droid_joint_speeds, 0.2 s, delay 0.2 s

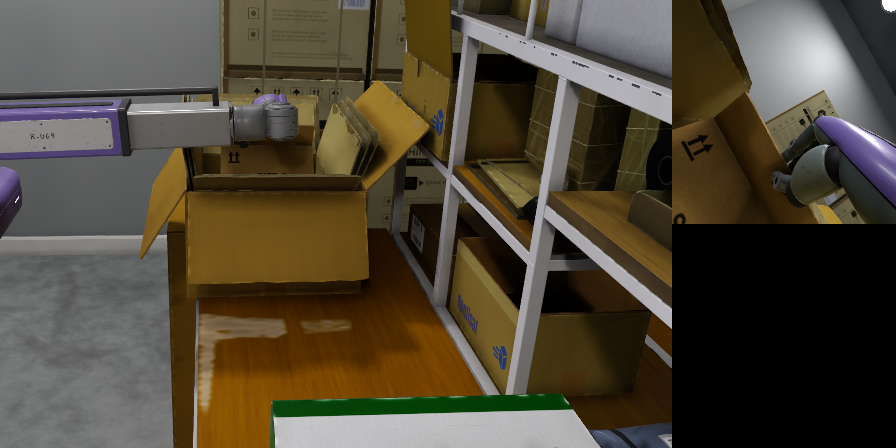R joints 1 93 178 81 -93 -109, 701 207 327, 21 71 -68, -31 70 64, 0, tips 15 41 122, 21 57 122, 4 50 124, -12 49 119, -28 52 107. Torso joints 711. Camera 558 -1473 766, 17 91 -37, 99 -16 6

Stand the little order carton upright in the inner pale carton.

[-0.04, -0.13, 0.002, 0.00, 0.06, -0.12, 1.00, 0.000, 0.000, 0.000, 0.000, 0.000, 0.000, 0.000, 0.000, 0.000, 0.000, 0.000, 0.000, 0.000, 0.000, 0.000, 0.000]
